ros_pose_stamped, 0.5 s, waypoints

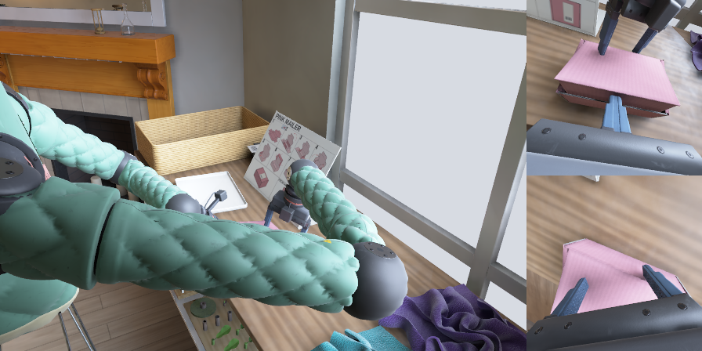R 722 50 88, -15 22 -96, 52 -81 -27, 96. L 578 47 106, 71 1 -71, 1 -100 0, 0. Base. Camera 157 -824 796, 44 78 -45, 87 -50 0
right_pose: {position: {x: 0.7222, y: 0.0503, z: 0.0883}, orientation: {x: -0.950, y: -0.281, z: 0.040, w: 0.129}}
right_gripper: {position: 0.0962}
left_pose: {position: {x: 0.5779, y: 0.0473, z: 0.1061}, orientation: {x: -0.923, y: -0.006, z: -0.384, w: 0.000}}
left_gripper: {position: 0.0000}
base: {forward: 0.0000, left: 0.0000, turn_left: 0.000}

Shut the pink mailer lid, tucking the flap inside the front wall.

right_pose: {position: {x: 0.7249, y: 0.0549, z: 0.0802}, orientation: {x: -0.956, y: -0.284, z: 0.023, w: 0.074}}
right_gripper: {position: 0.0964}
left_pose: {position: {x: 0.5563, y: 0.0765, z: 0.1423}, orientation: {x: -0.923, y: 0.036, z: -0.383, w: 0.018}}
left_gripper: {position: 0.0150}
base: {forward: -0.0001, left: 0.0002, turn_left: 0.001}
